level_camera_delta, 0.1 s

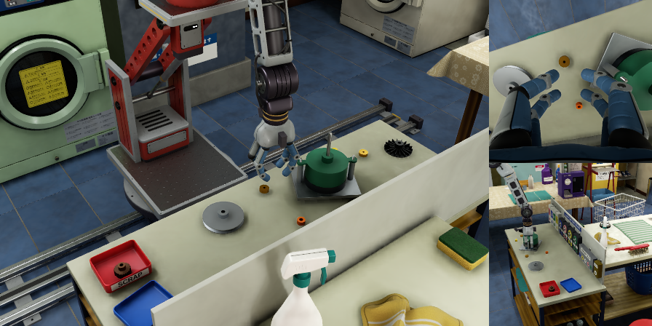R 74 826 1040, 0 100 0, 93 -1 37, 33, tips 18 -24 147, 18 24 147, -18 25 146, -18 -25 147. Base. Camera 911, 0 61 79, 100 0 0

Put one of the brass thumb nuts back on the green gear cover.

R490535499500495500501t500500500i500500500m500500500r500500500
